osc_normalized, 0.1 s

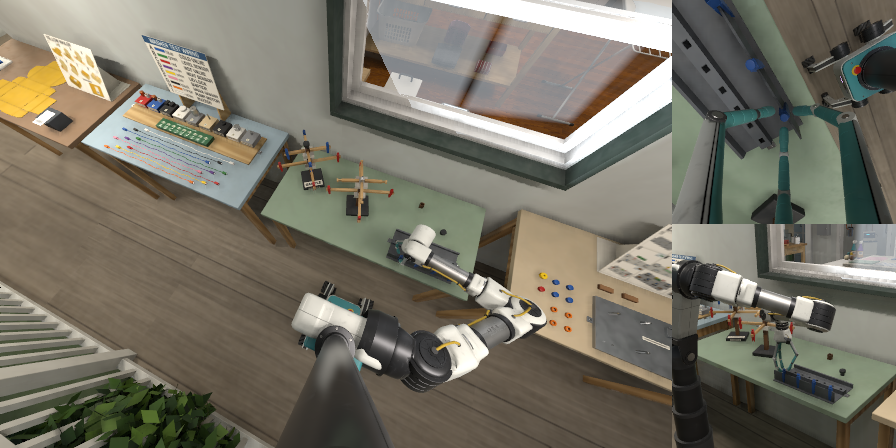R 423 -177 77, 0 0 -100, -48 88 0, 32, tips 0 -23 199, 19 11 200, -20 11 200. Base. Camera 37 14 1179, 35 15 -92, 39 -92 -1

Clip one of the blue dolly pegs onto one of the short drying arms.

[0.000, 0.000, 0.000, 0.000, 0.000, 0.000, 0.72, 0.000, 0.013, 0.000, -0.013, -0.006, 0.000, 0.012, -0.006, 0.000, 0.000, 0.000, 0.000]
